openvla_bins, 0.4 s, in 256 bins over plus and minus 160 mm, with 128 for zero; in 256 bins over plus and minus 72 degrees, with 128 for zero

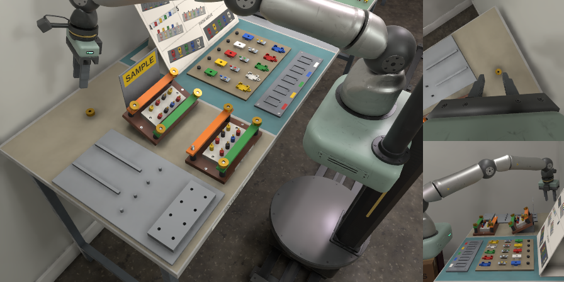R -348 -166 926, -27 75 60, -53 -64 56, 40. Base. Camera 755, 2 -64 -77

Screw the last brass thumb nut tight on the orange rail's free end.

121 156 171 129 123 125 93 128 128 128
